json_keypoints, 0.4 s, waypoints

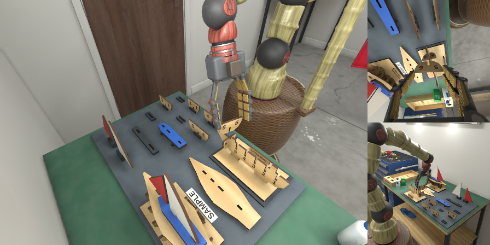R 437 204 971, 5 38 -92, -99 12 0, 80. Base. Camera 765 501 1361, -36 -63 -69, -85 52 -4
{"arm": {"points": [431.3, 158.4, 1081.4, 486.6, 198.6, 970.7, 387.0, 210.2, 970.6]}, "base": [0.0, 0.0, 0.000]}

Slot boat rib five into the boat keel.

{"arm": {"points": [434.7, 194.9, 1068.3, 473.9, 248.0, 958.5, 384.5, 237.8, 958.5]}, "base": [0.0, 0.1, 0.000]}
